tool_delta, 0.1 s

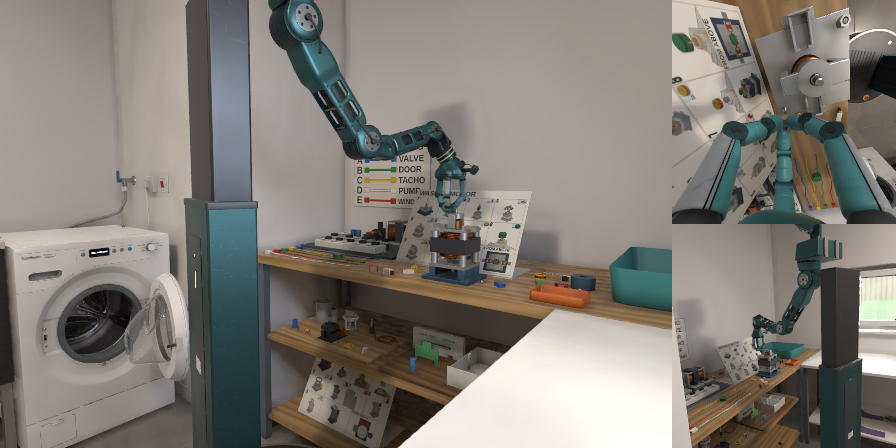R 361 85 1330, 0 100 0, -100 0 -7, 6, tips 0 -10 152, 10 6 152, -10 6 152. Base. Camera 296, 0 10 99, 100 0 0

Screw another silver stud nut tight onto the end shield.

R500501513500500500494t500505497i494496496m506496496 B500500500
